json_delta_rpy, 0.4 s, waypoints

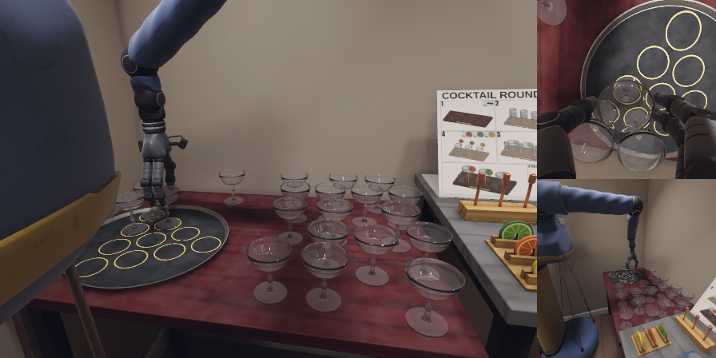R 762 171 111, 0 0 -100, -99 -16 0, 87, tips 0 -57 177, 15 53 178, -15 53 178. Camera -13 -315 446, 92 20 -34, 21 -98 -3

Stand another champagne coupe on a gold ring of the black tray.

{"arm": {"position": {"x": -0.3, "y": -0.4, "z": 0.3}, "grip": 0.68, "thumb": {"thumb_x": 0.0, "thumb_y": -6.6, "thumb_z": -0.1}, "index": {"index_x": 0.0, "index_y": 10.2, "index_z": -0.1}, "middle": {"middle_x": 0.0, "middle_y": 9.2, "middle_z": -0.1}}}
